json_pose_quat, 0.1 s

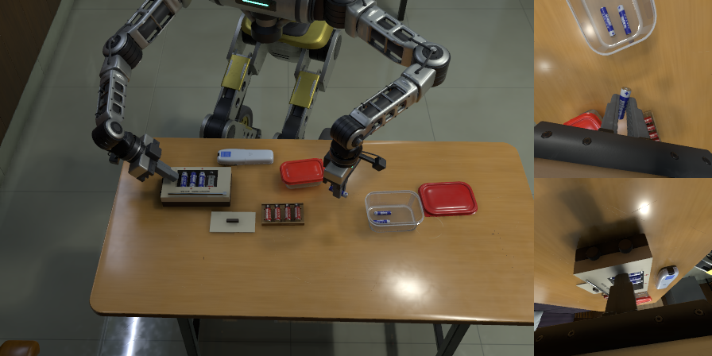R 535 -71 578, -23 61 -76, -94 -35 -1, 0. L 449 357 609, 0 0 -100, 98 -19 0, 13. Base. Camera 1350 530 1755, -59 -24 -77, -36 93 -1
{"right": {"position": [0.535, -0.071, 0.578], "rotation": [0.200, -0.772, 0.532, 0.284], "gripper": 0.000}, "left": {"position": [0.449, 0.357, 0.609], "rotation": [0.001, 0.772, 0.636, -0.002], "gripper": 0.013}, "base": [0.000, 0.000, 0.000]}

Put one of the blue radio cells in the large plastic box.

{"right": {"position": [0.535, -0.073, 0.568], "rotation": [0.195, -0.772, 0.536, 0.279]}, "left": {"position": [0.443, 0.413, 0.607], "rotation": [-0.001, 0.715, 0.699, -0.001], "gripper": 0.000}}
